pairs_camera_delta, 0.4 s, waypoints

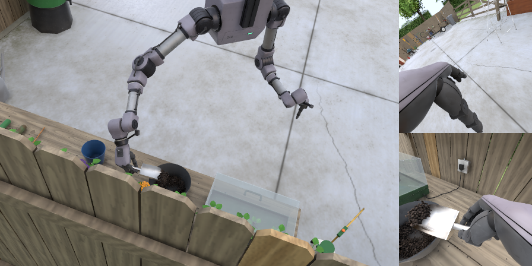R -307 170 1678, 34 62 71, -13 78 -62, 9, tips 15 33 124, 21 58 126, 5 56 125, -12 43 56, -28 40 51. L 623 -132 2152, -3 68 73, -55 60 -58, 96, tips 15 12 123, 26 -105 124, 5 -106 125, -16 -106 122, -40 -102 103. Base. Camera 1596, 12 -63 -77

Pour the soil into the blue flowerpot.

R: position x=-17 y=+1 z=-8 rotation rx=-0.2 ry=+0.8 rz=-0.5 grip=-9 thumb thumb_x=+4 thumb_y=+28 thumb_z=-11 index index_x=-1 index_y=-17 index_z=-7 middle middle_x=+0 middle_y=-10 middle_z=-5 ring ring_x=+0 ring_y=-1 ring_z=+1 little little_x=+0 little_y=+0 little_z=+0 | L: position x=+0 y=+0 z=+0 | base forward=+0 left=+0 turn_left=+0.0
